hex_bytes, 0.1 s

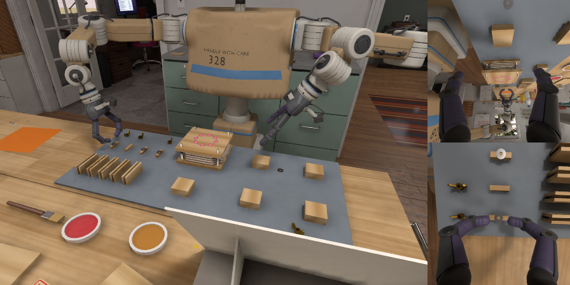R -351 445 788, 33 94 -10, -31 0 -95, 28, tips 0 -23 130, 0 22 131. L 161 351 682, -56 81 17, -30 -1 -95, 126, tips 0 74 146, 0 -74 146. Base. Camera 482, 0 50 87, 100 0 0

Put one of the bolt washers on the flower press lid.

7E5805845800800800C69800800800800800800800800800800800800000800800800800800800800800800
